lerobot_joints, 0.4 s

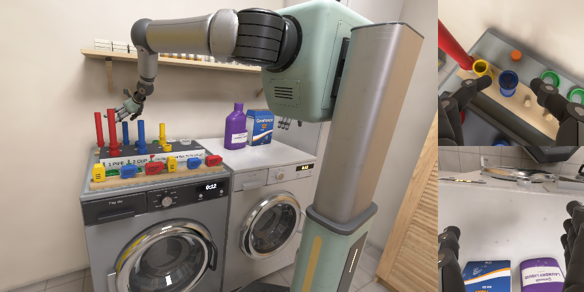R joints -24 110 19 143 -71 5 61, 325 -351 211, 0 0 -100, 0 100 0, 126, tips 0 -75 145, 23 74 147, 0 74 147, -23 74 147. L joints 96 28 -124 58 -41 -15 -127, 838 352 188, 64 24 -73, 33 -94 -1, 48, tips 0 34 145, 23 -100 132, 0 -32 146, -23 -99 132. Torso joints 839. Base. Camera -304 613 409, 75 -58 -30, -59 -80 6
{"right_j1.pos": -24.4, "right_j2.pos": 110.4, "right_j3.pos": 18.6, "right_j4.pos": 142.5, "right_j5.pos": -71.2, "right_j6.pos": 5.4, "right_j7.pos": 61.1, "right_grip.pos": 100, "right_thumb_x.pos": 0.0, "right_thumb_y.pos": -75.3, "right_thumb_z.pos": 145.1, "right_index_x.pos": 23.0, "right_index_y.pos": 73.6, "right_index_z.pos": 146.7, "right_middle_x.pos": 0.0, "right_middle_y.pos": 73.6, "right_middle_z.pos": 146.7, "right_ring_x.pos": -23.0, "right_ring_y.pos": 73.6, "right_ring_z.pos": 146.7, "left_j1.pos": 96.2, "left_j2.pos": 27.9, "left_j3.pos": -123.7, "left_j4.pos": 58.0, "left_j5.pos": -40.6, "left_j6.pos": -15.3, "left_j7.pos": -126.6, "left_grip.pos": 38, "left_thumb_x.pos": 0.0, "left_thumb_y.pos": 33.6, "left_thumb_z.pos": 145.0, "left_index_x.pos": 23.0, "left_index_y.pos": -100.1, "left_index_z.pos": 131.5, "left_middle_x.pos": 0.0, "left_middle_y.pos": -31.7, "left_middle_z.pos": 146.5, "left_ring_x.pos": -23.0, "left_ring_y.pos": -99.4, "left_ring_z.pos": 132.0, "t1.pos": 839.3, "forward.pos": 0.0, "left.pos": 0.0, "turn_left.pos": 0.0}

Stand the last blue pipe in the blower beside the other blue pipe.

{"right_j1.pos": -24.5, "right_j2.pos": 110.5, "right_j3.pos": 18.7, "right_j4.pos": 142.6, "right_j5.pos": -71.1, "right_j6.pos": 5.4, "right_j7.pos": 61.1, "right_grip.pos": 100, "right_thumb_x.pos": 0.0, "right_thumb_y.pos": -75.3, "right_thumb_z.pos": 145.1, "right_index_x.pos": 23.0, "right_index_y.pos": 73.6, "right_index_z.pos": 146.8, "right_middle_x.pos": 0.0, "right_middle_y.pos": 73.6, "right_middle_z.pos": 146.8, "right_ring_x.pos": -23.0, "right_ring_y.pos": 73.6, "right_ring_z.pos": 146.8, "left_j1.pos": 95.5, "left_j2.pos": 28.1, "left_j3.pos": -124.0, "left_j4.pos": 57.8, "left_j5.pos": -38.5, "left_j6.pos": -16.9, "left_j7.pos": -126.4, "left_grip.pos": 38, "left_thumb_x.pos": 0.0, "left_thumb_y.pos": 33.5, "left_thumb_z.pos": 144.8, "left_index_x.pos": 23.0, "left_index_y.pos": -103.1, "left_index_z.pos": 128.5, "left_middle_x.pos": 0.0, "left_middle_y.pos": -32.1, "left_middle_z.pos": 146.0, "left_ring_x.pos": -23.0, "left_ring_y.pos": -103.5, "left_ring_z.pos": 128.1, "t1.pos": 839.3, "forward.pos": -0.1, "left.pos": 0.0, "turn_left.pos": 0.0}
